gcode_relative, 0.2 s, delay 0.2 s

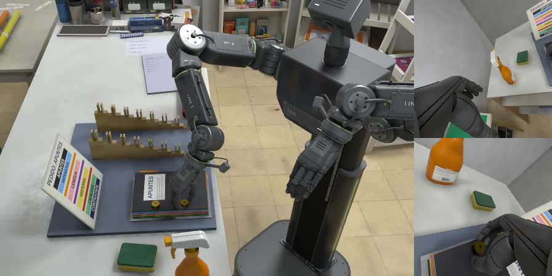R 557 -68 61, -2 -1 -100, 100 -2 -2, 26, tips 12 19 104, 20 58 105, 5 58 105, -8 34 50, -18 33 45. L 444 221 306, 0 0 -100, -100 0 0, 81, tips 13 10 103, 18 -89 104, 3 -90 105, -11 -90 102, -24 -88 86. Base. Camera 1038 564 990, -50 -56 -66, -75 66 1

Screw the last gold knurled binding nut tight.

T1 G91 G1 X1.1 Y0.5 Z0.3 A-0.2 B-0.4 C18.0 S27.0
T1 M100 (ring) 0.0 0.0 0.9
